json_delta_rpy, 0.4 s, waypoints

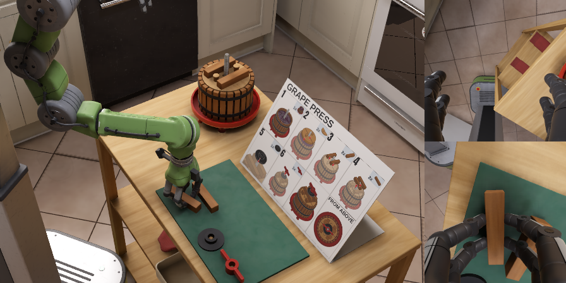R 143 -465 33, 0 0 -100, 96 -26 0, 18, tips 18 -17 146, 18 17 146, -18 17 146, -18 -17 146. L 619 -54 283, 0 0 -100, 0 -100 0, 126, tips 18 74 147, 18 -74 147, -18 -74 147, -18 74 147. Base. Camera -827 -943 1328, 66 27 -71, 38 -92 1

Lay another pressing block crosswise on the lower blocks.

{"right": {"position": {"x": 18.6, "y": 1.7, "z": 41.3}, "rotation": {"roll": 0.0, "pitch": 0.1, "yaw": -1.4}, "grip": 0.02, "thumb": {"thumb_x": 0.0, "thumb_y": 19.0, "thumb_z": -9.1}, "index": {"index_x": 0.0, "index_y": -29.0, "index_z": -14.0}, "middle": {"middle_x": 0.0, "middle_y": -28.7, "middle_z": -13.7}, "ring": {"ring_x": 0.0, "ring_y": 29.0, "ring_z": -14.0}}, "left": {"position": {"x": 0.1, "y": 0.0, "z": 0.0}}, "base": {"forward": 0.1, "left": -0.1, "turn_left": 0.0}}
